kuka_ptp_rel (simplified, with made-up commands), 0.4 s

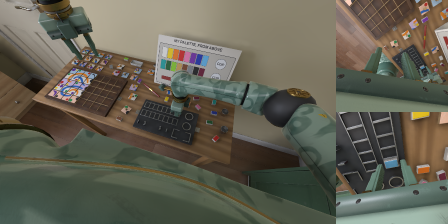R joints 74 -2 -100 76 97 -91 18, 412 66 41, 1 -1 -100, 100 2 1, 37. L joints 118 79 -104 112 -123 118 -147, 392 411 297, -1 0 -100, 65 -76 0, 44. Torso joints 367. Base. Camera 117 21 584, 44 15 -88, 31 -95 0

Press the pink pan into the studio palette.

R: PTP_REL {A1 0.34, A2 6.87, A3 3.67, A4 0.33, A5 1.02, A6 -1.37, A7 -33.21}
L: PTP_REL {A1 0.01, A2 0.05, A3 0.00, A4 0.01, A5 -0.01, A6 0.01, A7 -0.04}
